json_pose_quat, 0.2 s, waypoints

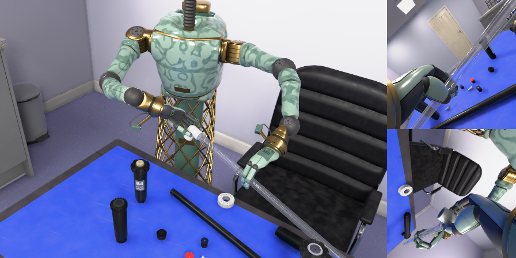R 454 100 239, 51 79 -34, -86 48 -18, 18, tips 12 23 104, 17 51 105, 4 56 105. L 563 274 175, 26 -26 -93, -85 39 -35, 0, tips 14 -37 101, 18 -44 103, 4 -48 103. Camera 1330 227 848, -82 -12 -56, -18 98 6
{"right": {"position": [0.454, 0.100, 0.239], "rotation": [0.527, -0.458, 0.679, 0.226], "gripper": 0.018, "thumb": [0.012, 0.023, 0.104], "index": [0.017, 0.051, 0.105], "middle": [0.004, 0.056, 0.105]}, "left": {"position": [0.563, 0.274, 0.175], "rotation": [0.043, -0.520, 0.833, -0.185], "gripper": 0.000, "thumb": [0.014, -0.037, 0.101], "index": [0.018, -0.044, 0.103], "middle": [0.004, -0.048, 0.103]}}

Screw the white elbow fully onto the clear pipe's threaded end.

{"right": {"position": [0.452, 0.101, 0.238], "rotation": [0.504, -0.383, 0.721, 0.282], "gripper": 0.003, "thumb": [0.015, 0.050, 0.094], "index": [0.017, 0.035, 0.098], "middle": [0.004, 0.045, 0.101]}, "left": {"position": [0.563, 0.275, 0.178], "rotation": [0.045, -0.518, 0.834, -0.183], "thumb": [0.017, -0.061, 0.087], "index": [0.016, -0.025, 0.093], "middle": [0.004, -0.040, 0.099]}}
